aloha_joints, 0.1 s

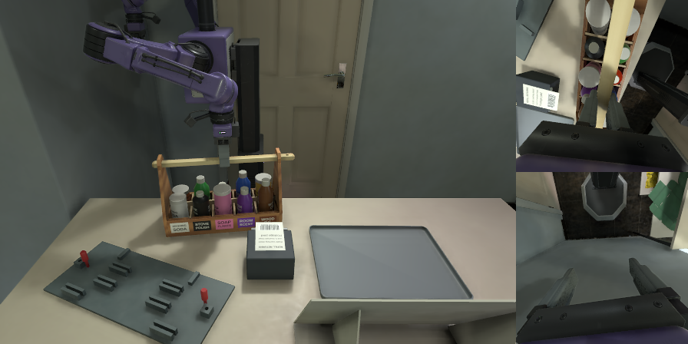R joints 156 25 60 115 -7 -91 86, 345 -48 421, 0 0 -100, -13 99 0, 94. L joints 115 40 -98 134 107 -84 38, -59 519 210, 1 0 -100, 13 -99 0, 20. Torso joints 822. Base. Camera -180 1357 640, 2 -87 -49, -100 -2 -1
[2.011, 0.700, -1.702, 2.337, 1.861, -1.461, 0.655, 0.21, 2.723, 0.433, 1.049, 2.000, -0.121, -1.596, 1.493, 1.00, 0.822, 0.000, 0.000, 0.000]

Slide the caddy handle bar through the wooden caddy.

[2.010, 0.658, -1.685, 2.348, 1.854, -1.452, 0.686, 0.00, 2.724, 0.434, 1.050, 2.002, -0.120, -1.596, 1.494, 1.00, 0.822, 0.000, 0.000, 0.000]
